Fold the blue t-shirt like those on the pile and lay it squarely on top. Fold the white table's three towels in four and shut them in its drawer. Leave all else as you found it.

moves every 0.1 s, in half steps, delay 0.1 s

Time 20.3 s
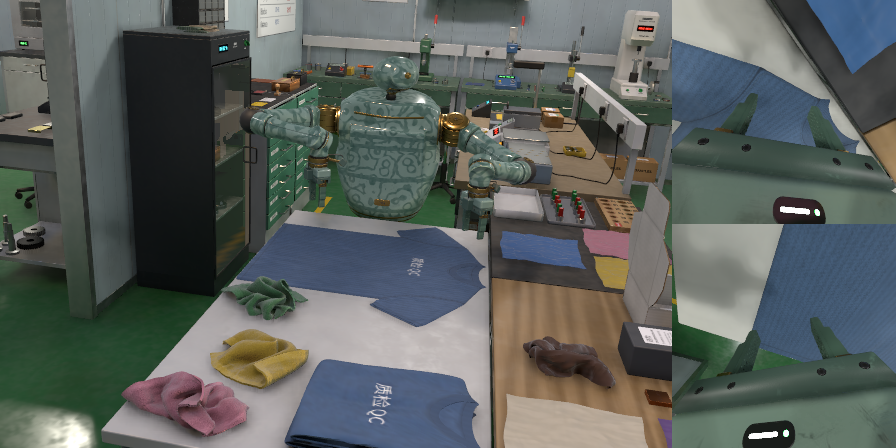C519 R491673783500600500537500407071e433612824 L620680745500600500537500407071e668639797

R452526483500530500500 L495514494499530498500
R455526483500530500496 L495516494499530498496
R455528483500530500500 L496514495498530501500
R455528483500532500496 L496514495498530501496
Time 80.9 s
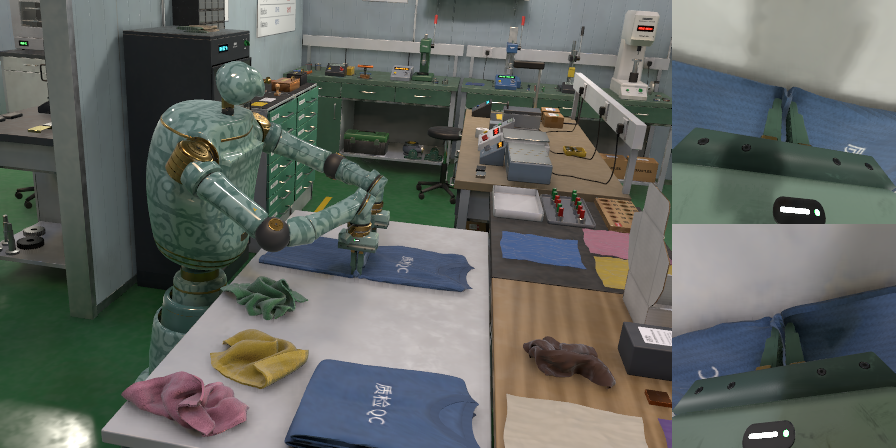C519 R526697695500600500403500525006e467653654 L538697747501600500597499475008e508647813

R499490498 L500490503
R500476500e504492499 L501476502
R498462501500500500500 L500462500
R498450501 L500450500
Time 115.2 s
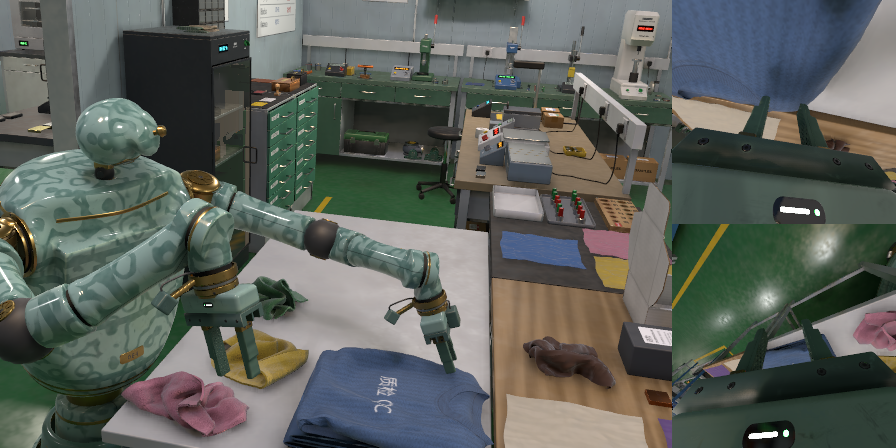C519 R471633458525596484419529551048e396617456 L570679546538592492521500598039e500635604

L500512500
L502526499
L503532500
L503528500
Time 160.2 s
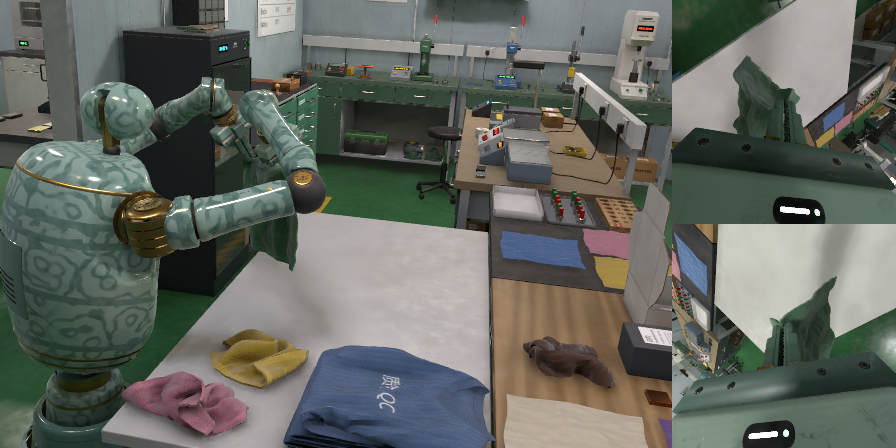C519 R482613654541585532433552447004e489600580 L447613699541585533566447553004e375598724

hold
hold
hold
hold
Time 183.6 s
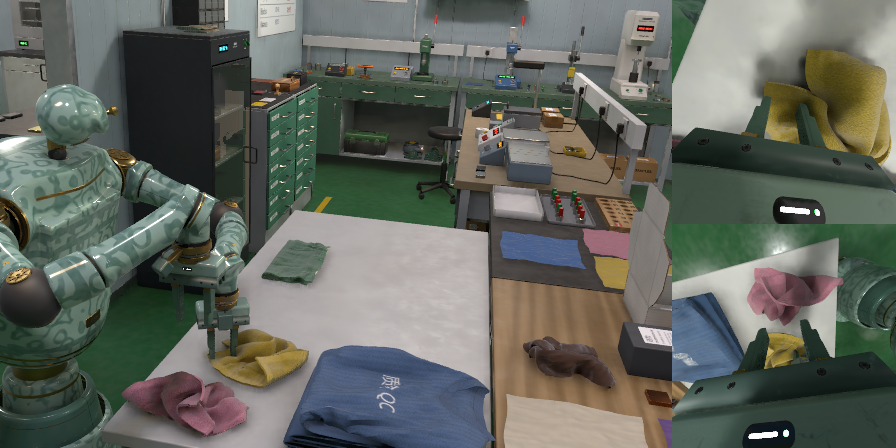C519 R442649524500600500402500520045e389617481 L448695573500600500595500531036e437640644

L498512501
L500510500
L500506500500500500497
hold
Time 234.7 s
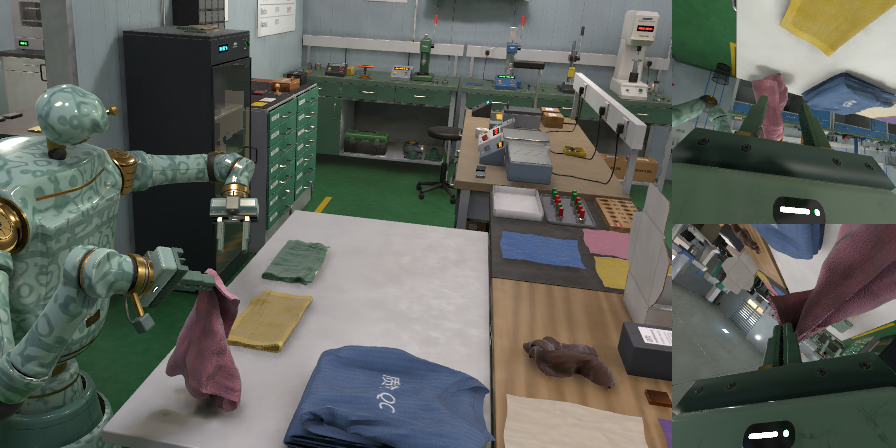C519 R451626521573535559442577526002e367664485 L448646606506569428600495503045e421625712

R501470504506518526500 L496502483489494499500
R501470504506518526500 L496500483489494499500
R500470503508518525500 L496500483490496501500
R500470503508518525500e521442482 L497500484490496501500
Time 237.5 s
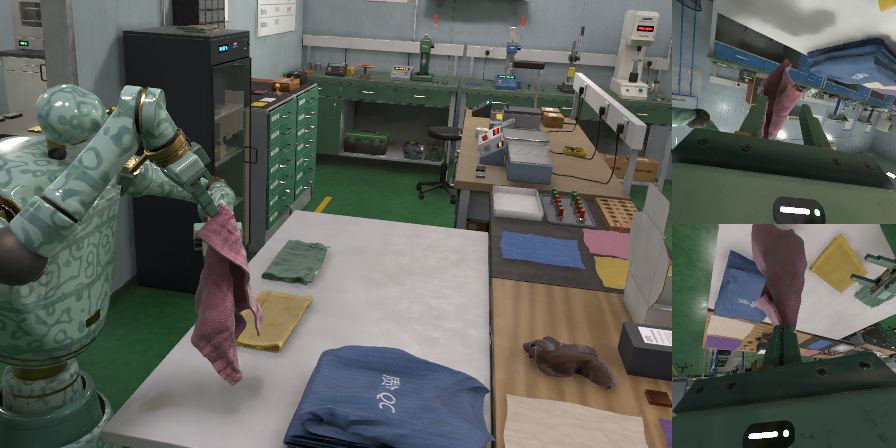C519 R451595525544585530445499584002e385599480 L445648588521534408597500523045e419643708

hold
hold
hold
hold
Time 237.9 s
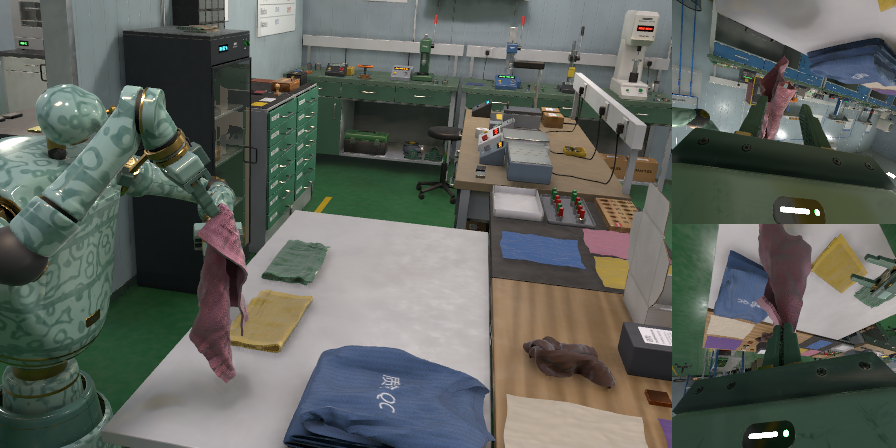C519 R451595525544585530445499584002e384599480 L445648588521534408597500523045e419643708

hold
hold
hold
hold
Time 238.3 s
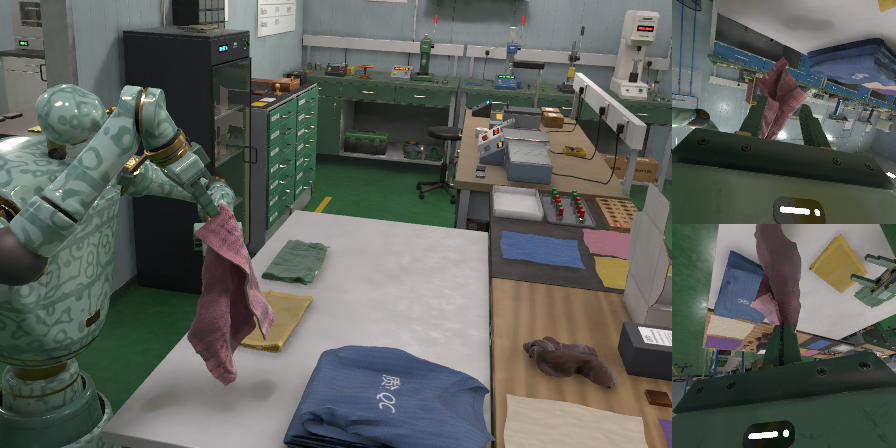C519 R451595525544585530445499584002e384599480 L445648588521534408597500523045e419643708

hold
hold
hold
hold
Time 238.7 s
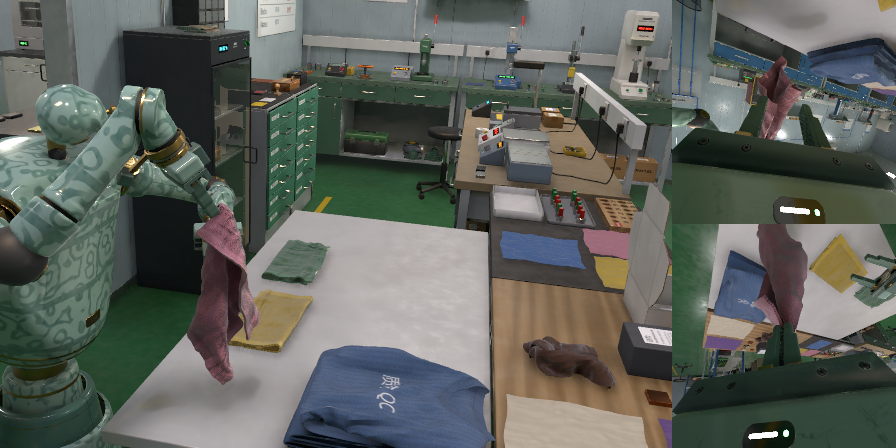C519 R451595525544585530445499584002e384599480 L445648588521534408597500523045e419643708

hold
hold
hold
hold
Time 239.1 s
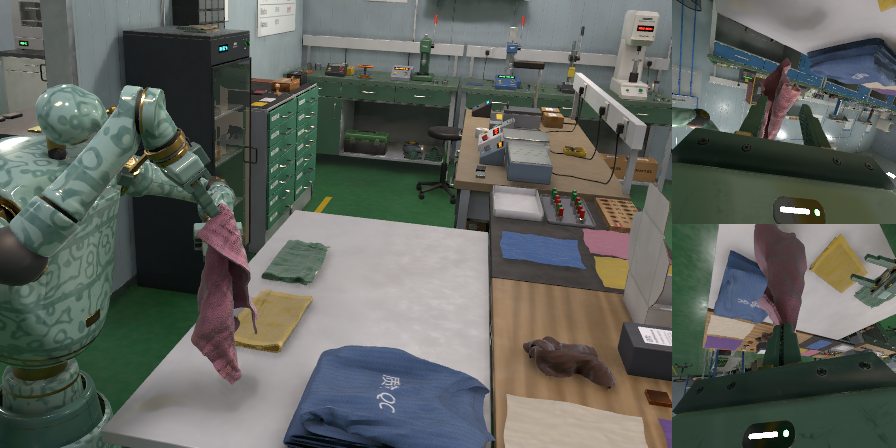C519 R451595525544585530445499584002e384599480 L445648588521534408597500523045e419643708

hold
hold
hold
hold
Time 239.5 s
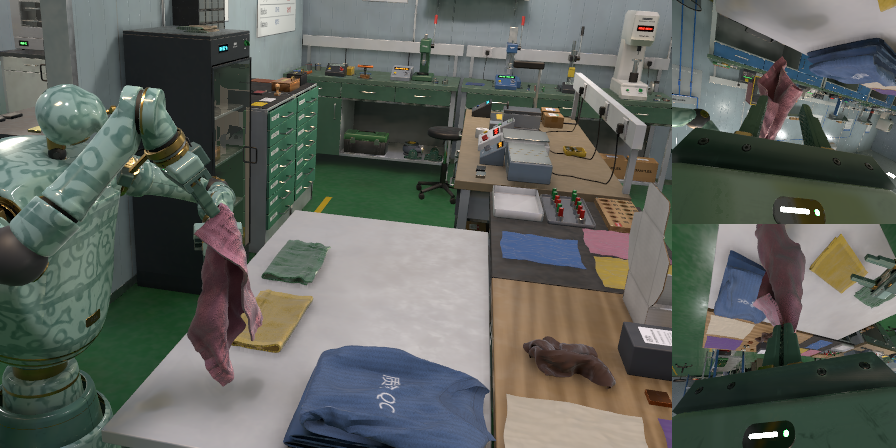C519 R451595525544585530445499584002e384599480 L445648588521534408597500523045e419643708

hold
hold
hold
hold
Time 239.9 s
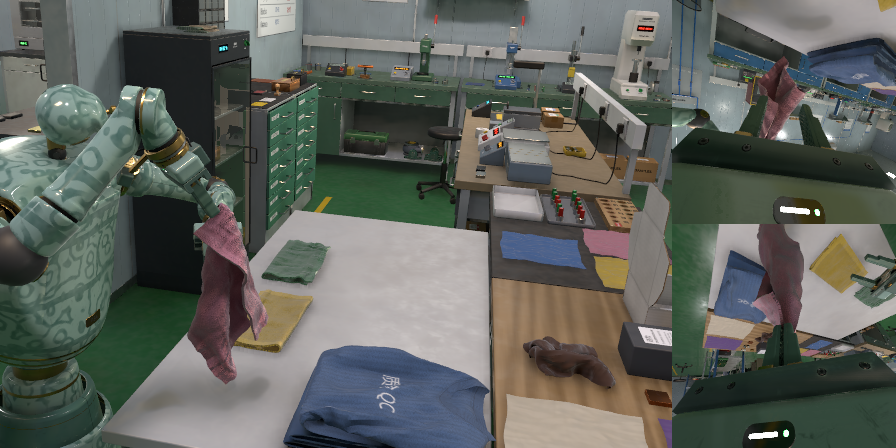C519 R451595525544585530445499584002e384599480 L445648588521534408597500523045e419643708

hold
hold
hold
hold
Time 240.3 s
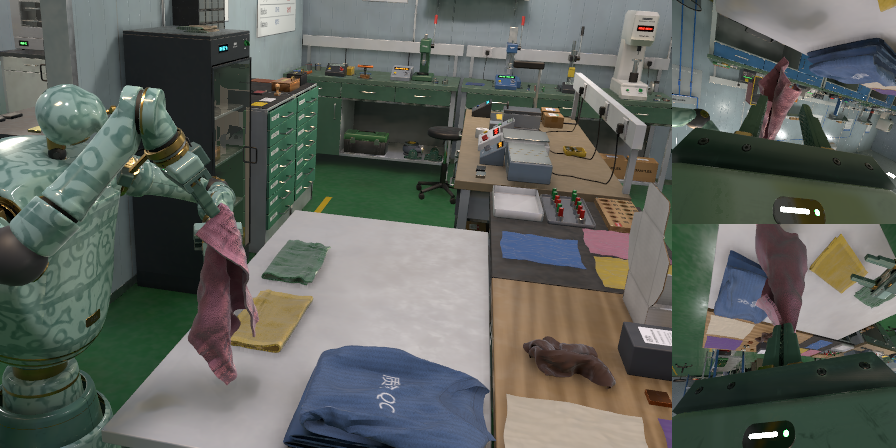C519 R451595525544585530445499584002e384599480 L445648588521534408597500523045e419643708

hold
hold
hold
hold
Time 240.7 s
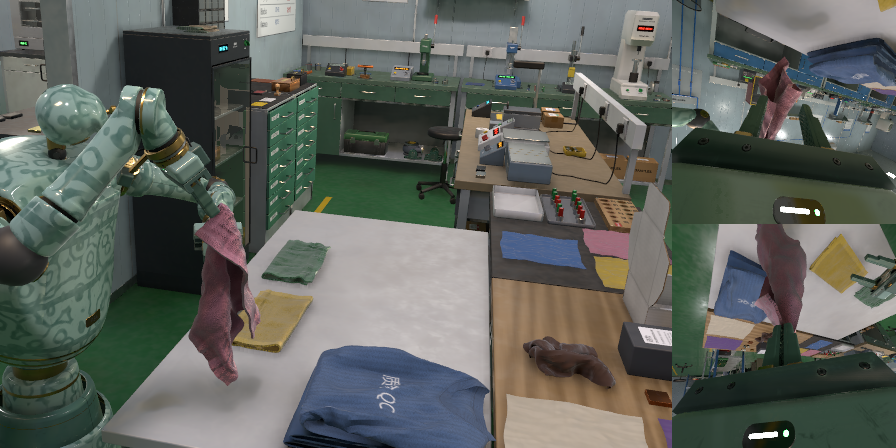C519 R451595525544585530445499584002e384599480 L445648588521534408597500523045e419643708

hold
hold
hold
hold
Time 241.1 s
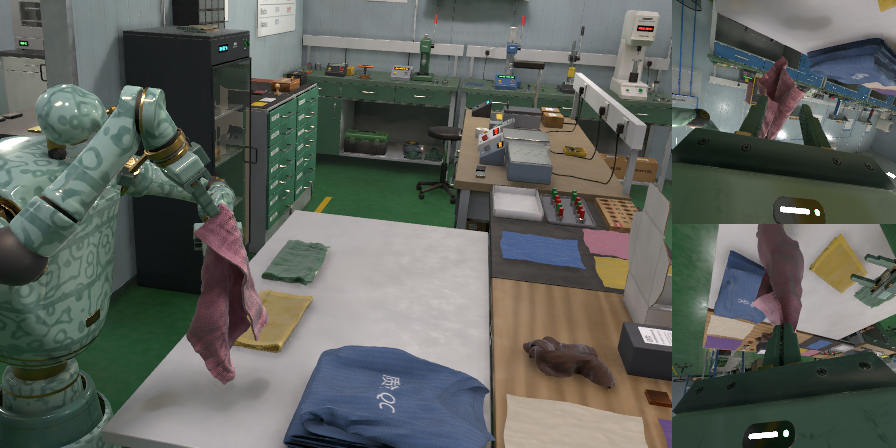C519 R451595525544585530445499584002e384599480 L445648588521534408597500523045e419643708

hold
hold
hold
hold
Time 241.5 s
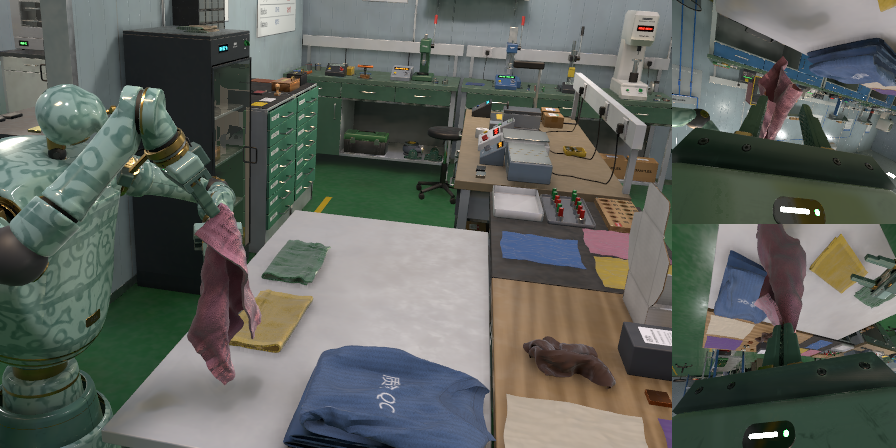C519 R451595525544585530445499584002e384599480 L445648588521534408597500523045e419643708

hold
hold
hold
hold
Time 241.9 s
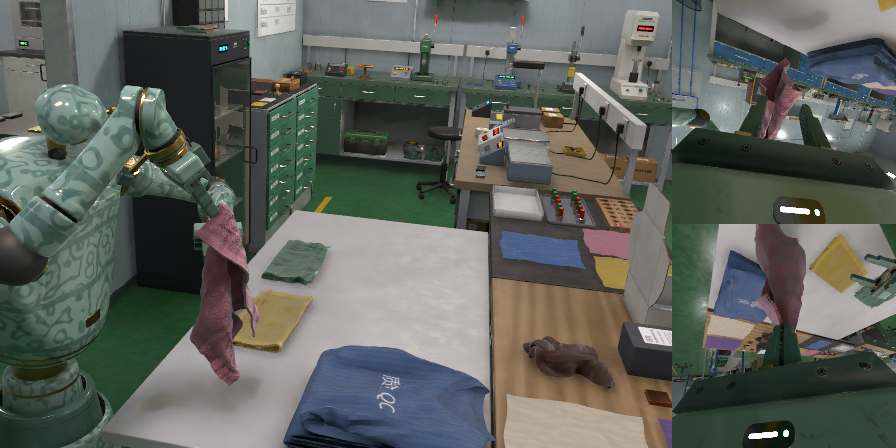C519 R451595525544585530445499584002e384599480 L445648588521534408597500523045e419643708

hold
hold
hold
hold
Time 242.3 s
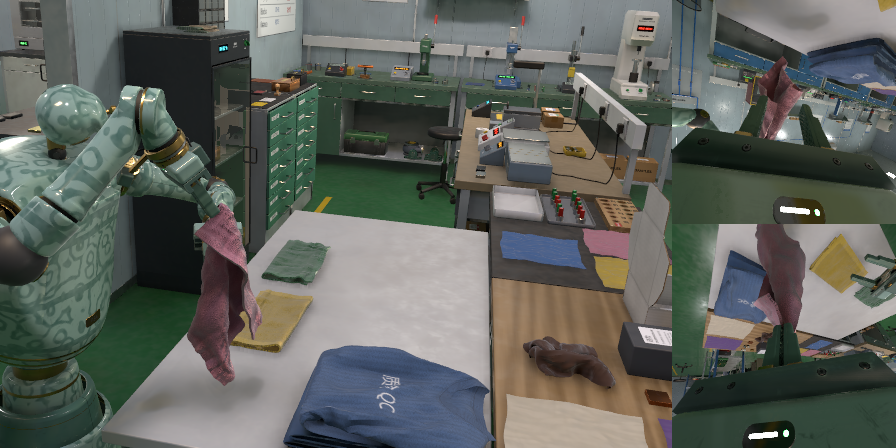C519 R451595525544585530445499584002e384599480 L445648588521534408597500523045e419643708

hold
hold
hold
hold
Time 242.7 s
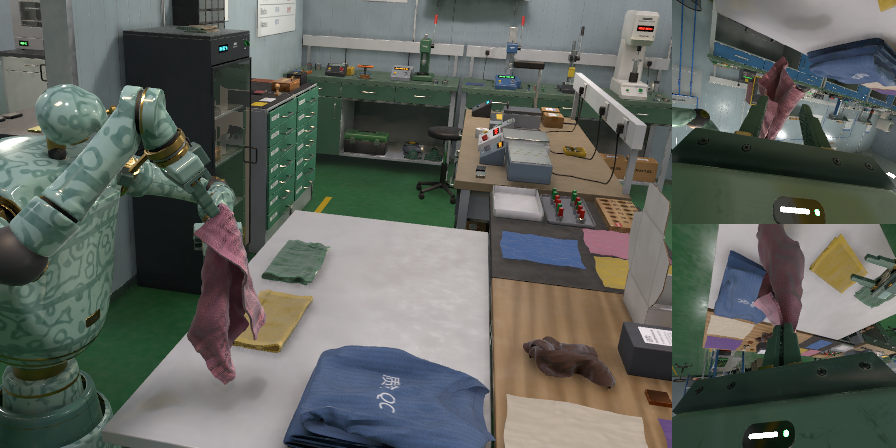C519 R451595525544585530445499584002e384599480 L445648588521534408597500523045e419643708

hold
hold
hold
hold
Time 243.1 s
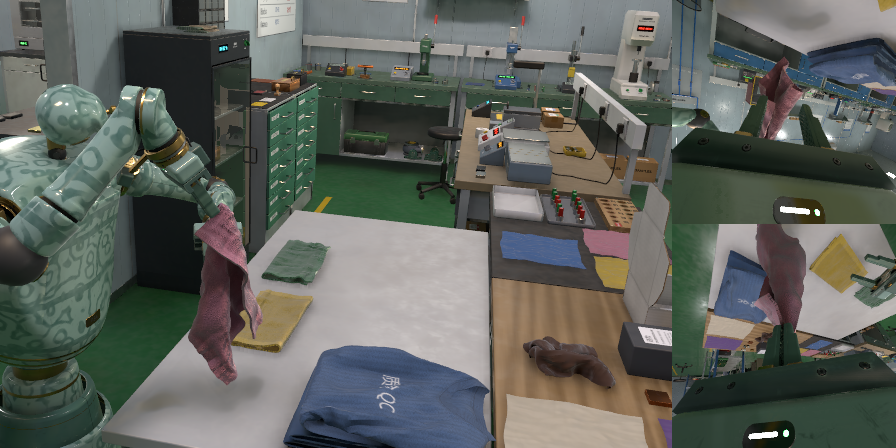C519 R451595525544585530445499584002e384599480 L445648588521534408597500523045e419643708

hold
hold
hold
hold
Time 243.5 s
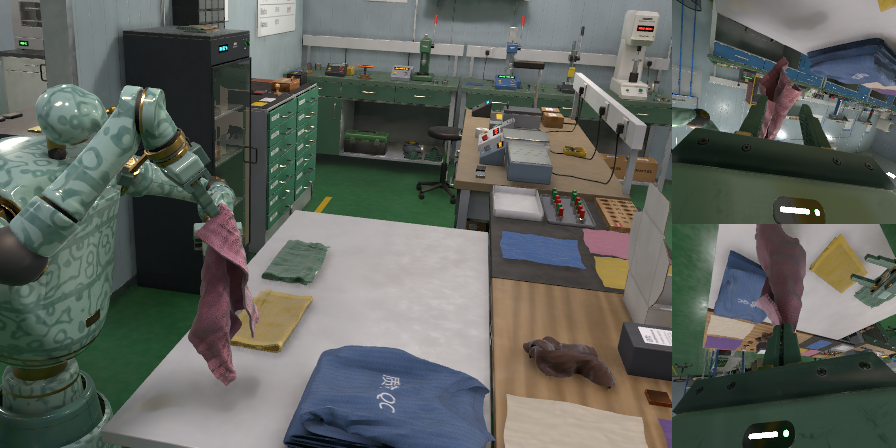C519 R451595525544585530445499584002e384599480 L445648588521534408597500523045e419643708

hold
hold
hold
hold
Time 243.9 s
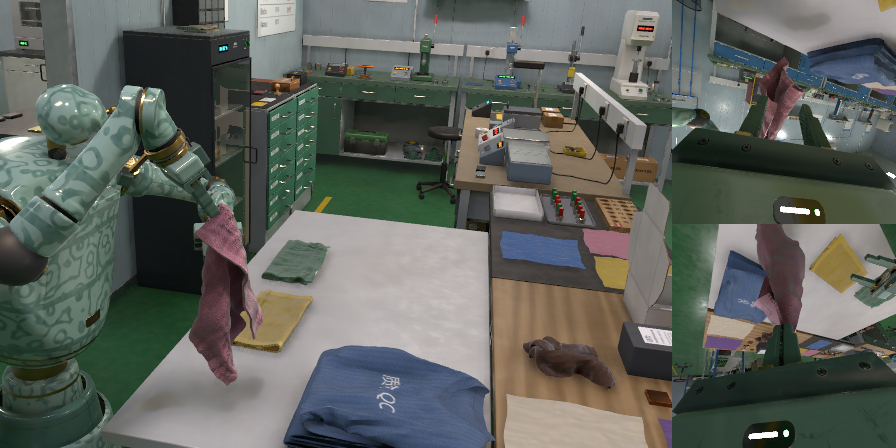C519 R451595525544585530445499584002e384599480 L445648588521534408597500523045e419643708

hold
hold
hold
hold
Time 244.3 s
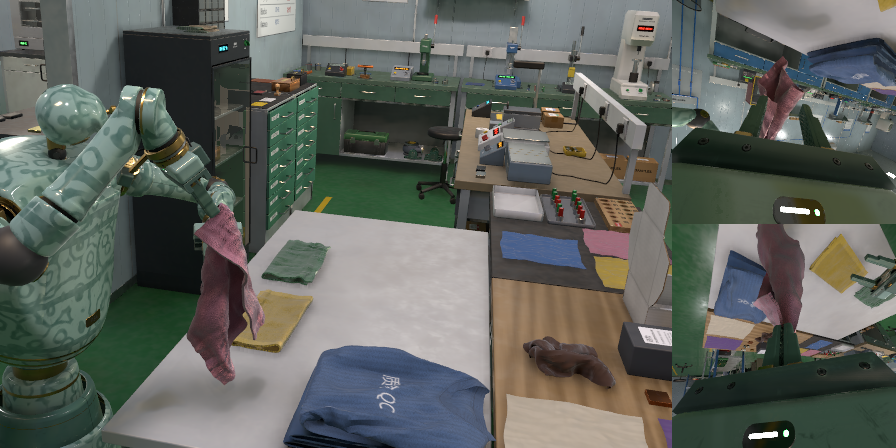C519 R451595525544585530445499584002e384599480 L445648588521534408597500523045e419643708

hold
hold
hold
hold
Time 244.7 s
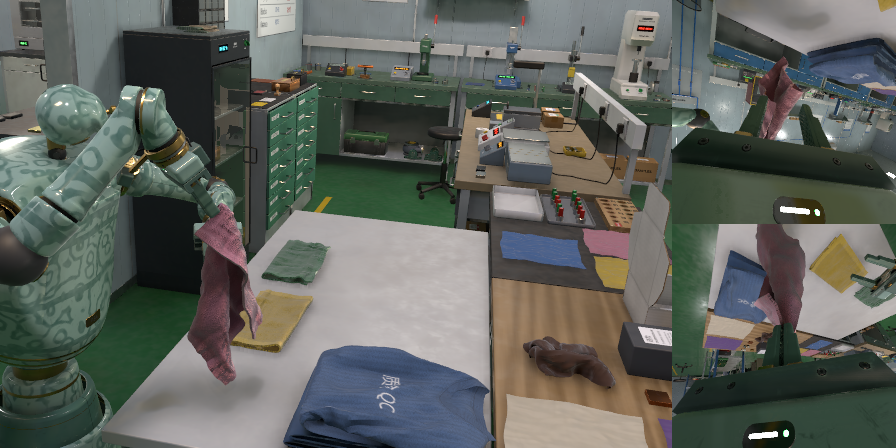C519 R451595525544585530445499584002e384599480 L445648588521534408597500523045e419643708

hold
hold
hold
R500498503500504500500 L497500497500498500500
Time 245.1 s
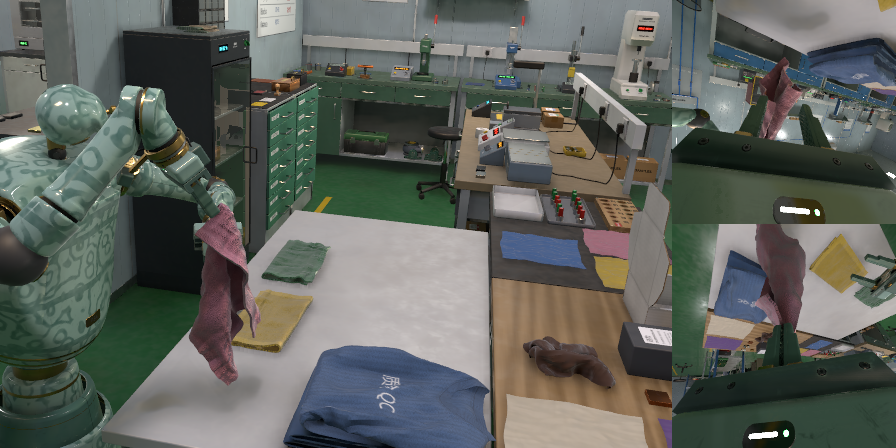C519 R451595525544585530445499584002e384599480 L445648588521534408597500523045e419643708

R501498507500508500500 L496500493499494498500
R505498512500514500500 L494500487495490497500
R509496516500518500500 L496500483492486496500
R510494521500522500500 L496500480492482496500e497548471
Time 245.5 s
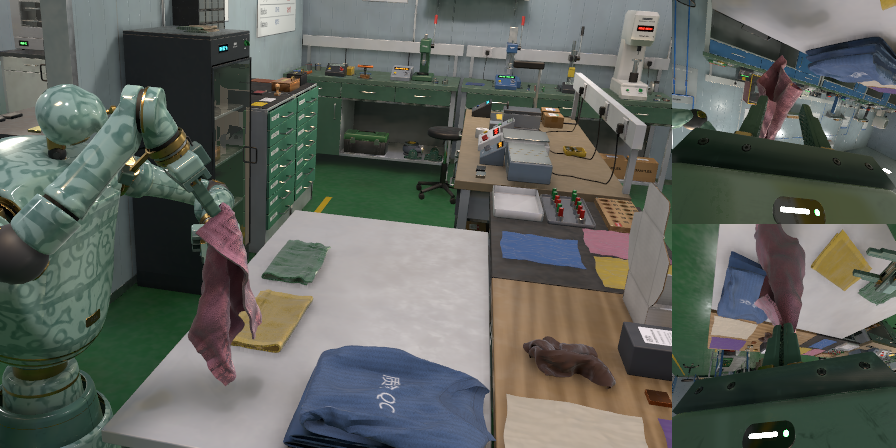C519 R452595526546585527450500587002e385598481 L444649586525532409597499526045e419646706

R510496521500526500500 L495500478490480495500
R511494519502528499500 L496500477489480496500
R511496522502528499500 L495502478489480496500
R511494522500526500500 L495500478489480496500
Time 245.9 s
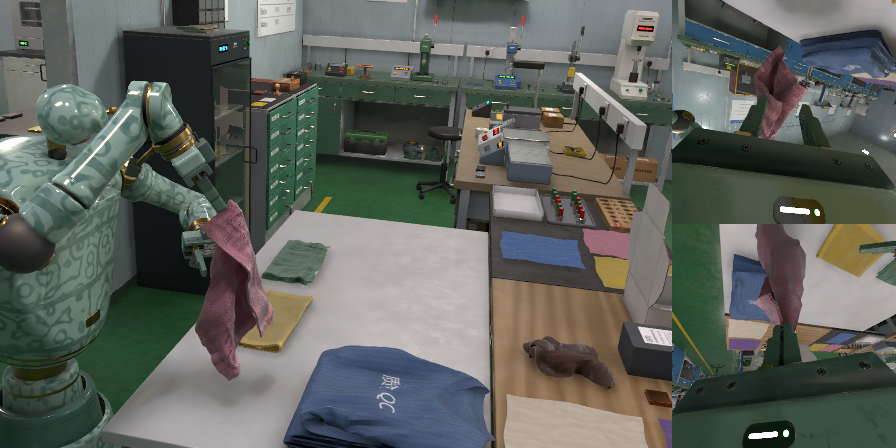C519 R455594530550585517468499595002e387594484 L443649581539524411592499540045e416661697

R511496522500526500500e515484521 L493500477490478495500
R510494521500526500500 L493500477489478493500
R510496521500528500500 L495502478488480495500
R510494521500528500500 L495502478489480496500
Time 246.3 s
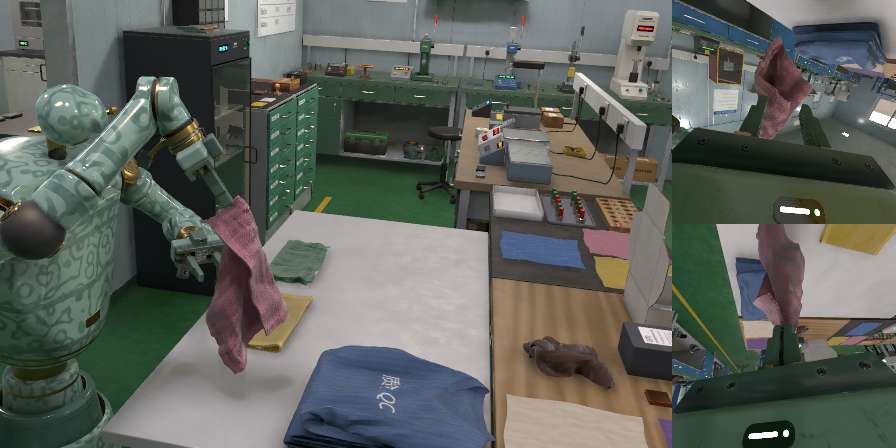C519 R457594534552585509484499599002e390591488 L442649577551517416585500552045e412671688

R511496522500526500500 L495500478489480496497
R511496519500526500500 L495500478490480495500
R510496521500526497500 L493500480490480495500
R507496523500526497500 L492502478490478495500
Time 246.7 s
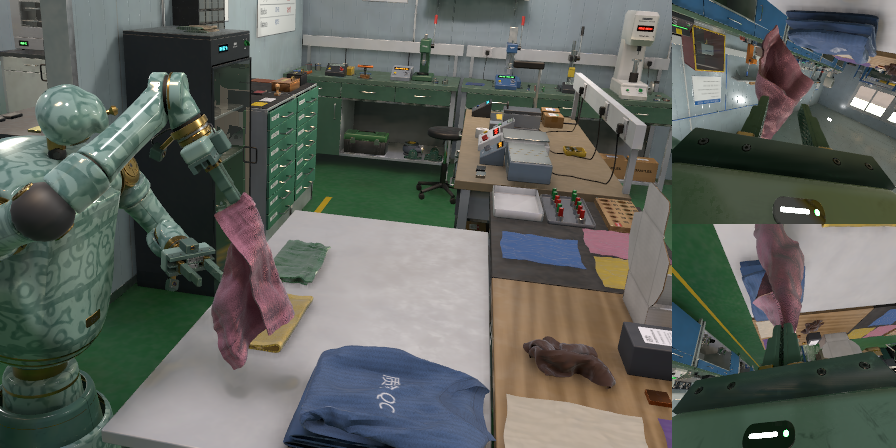C519 R460593538553585499504499600002e392585493 L441649572563509423577502564042e403682676

R504494523500526500500 L493502480489478496500e456530445
R504494523500528500500 L502502477489480496500e463522450
R505496525500528500500 L509504477489480496500e466518453
R505498525500526500500 L512506477489480496500e467516452
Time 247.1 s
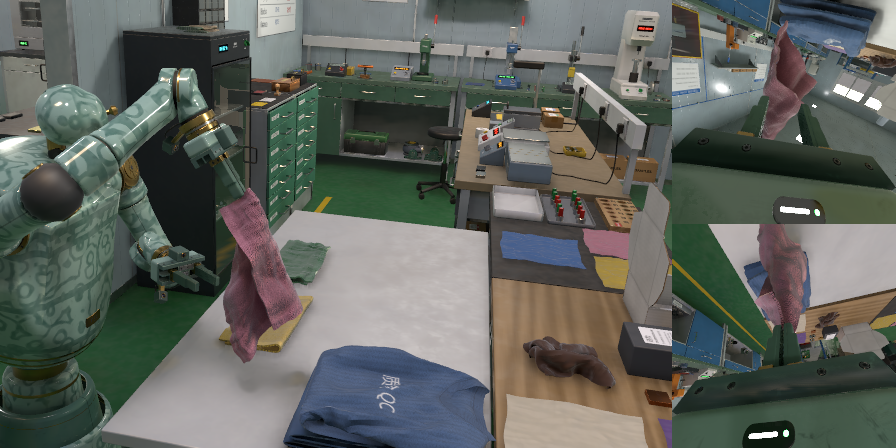C519 R461592543552585488523499597002e393579500 L440650567574501433567505574042e394689665

R504496523500526500500 L513506478490480495500
R504496523500526500500 L513506478490480495500
R504496523500526500500 L512506477490480495500
R502496524500526500500 L510506478489480496500
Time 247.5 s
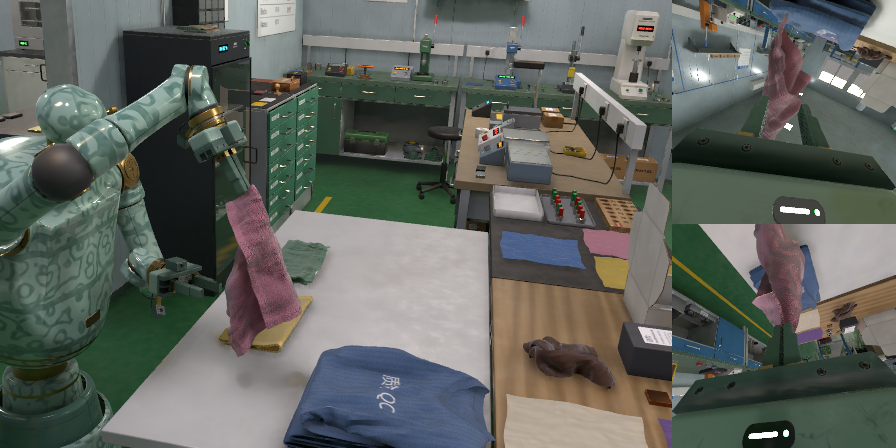C519 R463592548548585479541499591002e394573508 L443651563583494445556509583042e388691655

R502496524499528498500 L512504480489480496500
R502496524499528498500 L512506480490480495500
R504496523500524500500 L512506480490482495500e492494457
R502498514502514499500 L506502485493488498500e526488481
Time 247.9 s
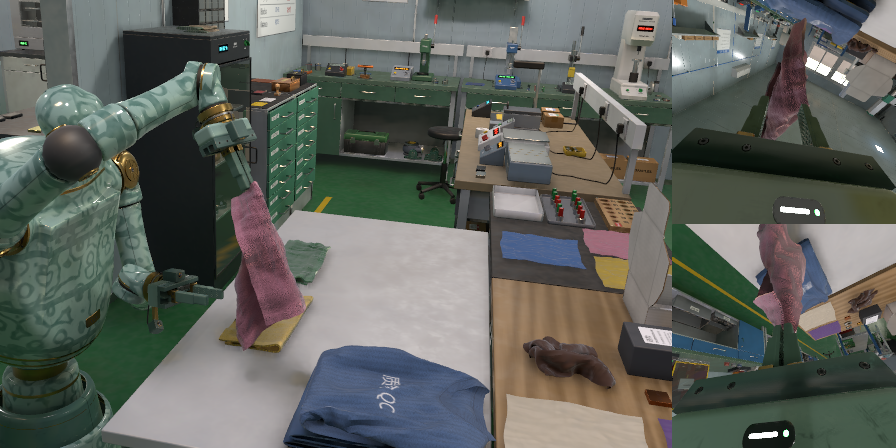C519 R463591553543585469559499581002e395568518 L446653558590488458544514589042e382692644

R500498506502506499500 Le560482507
Le578478518
Le578472518
L500500500e576468512
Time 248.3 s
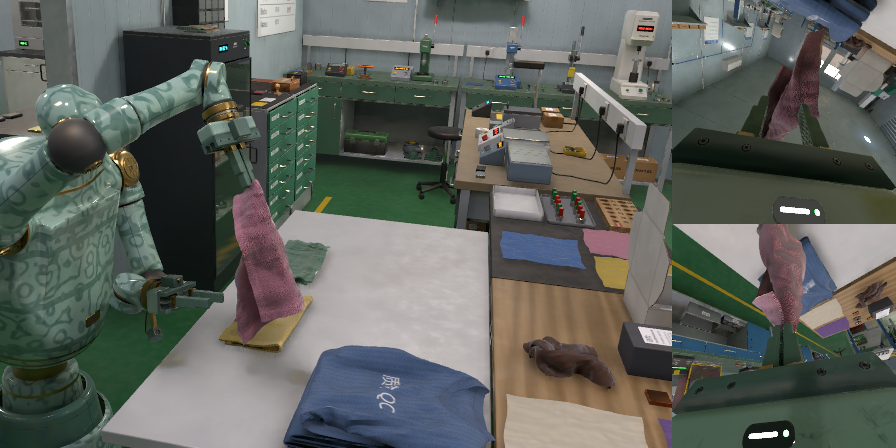C519 R464591555542585467564499577002e395566522 L447653556592485463539516591042e392688643

R500498506500506500500 L502502493499496498500e550472494
R500498516500518500500 L506504485495488497500e511486470
R501496523498526501500 L510504481492482496500e484494450
R501496526499526498500 L512506480489480496500e478498446
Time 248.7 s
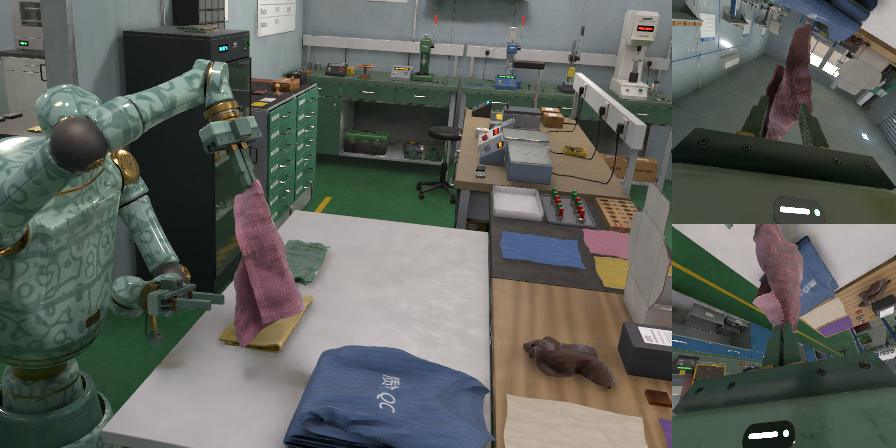C519 R464591556539585465568499573002e395565525 L447653555593483467536517592042e402683642

R502496524499524498500 L510506481489480496500e482494447
R504498520500522500500 L507506481492482496500e487490453
R501496517500518500500 L506502485493488498500e490488464
R500496513500514500500 L504502489496492498500e492492475
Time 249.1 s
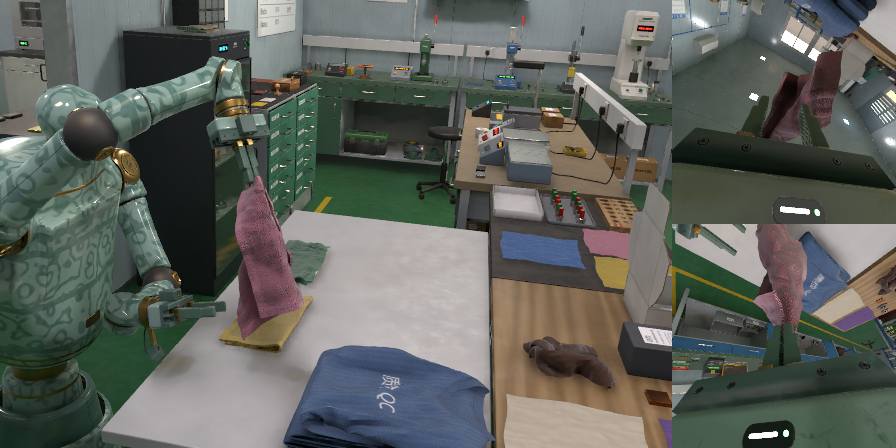C519 R465590561532585458580499560002e396564537 L450655550596479482523524594042e398682631

R498498507499508498500 L500500494497494500500e494496484
hold
L499500498500500500500
hold
